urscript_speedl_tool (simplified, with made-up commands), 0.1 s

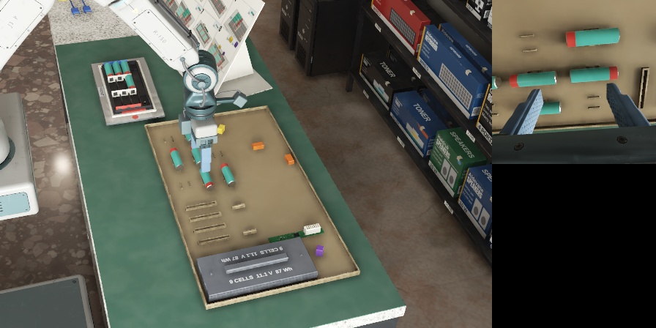R -63 1041 1236, 0 100 1, 30 1 -95, 75. Base. Camera 1105, 2 65 76, 100 -4 0

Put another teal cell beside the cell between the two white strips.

speedl(in_tool([0.015, 0.080, 0.031, 0.00, 0.00, 0.00]), a=5)
rq_move(82)
set_base([0.000, 0.000, 0.00])
